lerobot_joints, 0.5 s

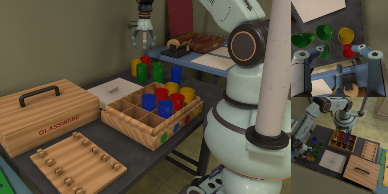R joints 33 46 65 4 64 25, 520 -348 167, 0 0 -100, 50 -87 0, 71, tips 0 -44 146, 38 22 146, -38 22 146. Torso joints 289. Base. Camera -26 707 482, 40 -79 -46, -89 -46 3
{"j1.pos": 33.4, "j2.pos": 45.8, "j3.pos": 64.7, "j4.pos": 4.2, "j5.pos": 63.9, "j6.pos": 24.9, "grip.pos": 50, "thumb_x.pos": 0.0, "thumb_y.pos": -43.7, "thumb_z.pos": 146.4, "index_x.pos": 37.6, "index_y.pos": 22.0, "index_z.pos": 146.3, "middle_x.pos": -37.7, "middle_y.pos": 21.6, "middle_z.pos": 146.4, "t1.pos": 288.7, "forward.pos": 0.0, "left.pos": 0.0, "turn_left.pos": 0.0}

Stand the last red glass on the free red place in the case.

{"j1.pos": 36.2, "j2.pos": 58.3, "j3.pos": 48.9, "j4.pos": 4.1, "j5.pos": 67.0, "j6.pos": 18.7, "grip.pos": 50, "thumb_x.pos": 0.0, "thumb_y.pos": -43.6, "thumb_z.pos": 146.5, "index_x.pos": 37.1, "index_y.pos": 21.7, "index_z.pos": 146.4, "middle_x.pos": -38.3, "middle_y.pos": 22.1, "middle_z.pos": 146.5, "t1.pos": 288.8, "forward.pos": 0.0, "left.pos": 0.0, "turn_left.pos": 0.0}
